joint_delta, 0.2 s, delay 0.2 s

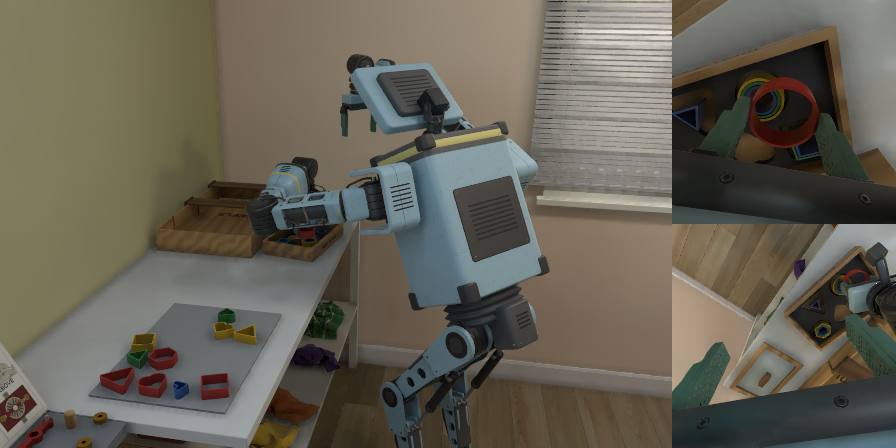R joints 145 3 -71 73 -67 116 -100, 432 20 411, 0 0 -100, 0 100 0, 110. L joints 99 42 -68 108 80 -103 63, 485 203 92, -1 0 -100, -1 100 0, 61. Torso joints 399. Base. Camera -1164 1330 841, 75 -57 -35, -60 -80 1

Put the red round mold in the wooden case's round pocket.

L496457488467474511501495 B500500500
